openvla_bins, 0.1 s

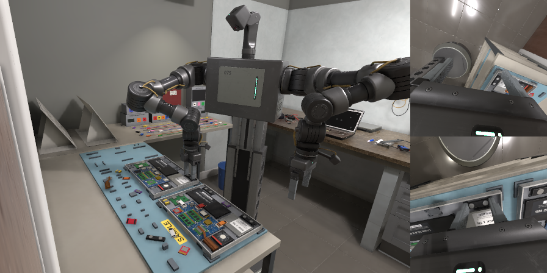R -73 180 1118, -6 95 31, 61 28 -74, 46. L 321 180 808, -5 95 31, -67 20 -71, 110. Base. Camera 570, 5 -95 -32

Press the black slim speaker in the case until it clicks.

127 124 126 128 128 128 106 128 128 128 128 128 128 255 128 128 128
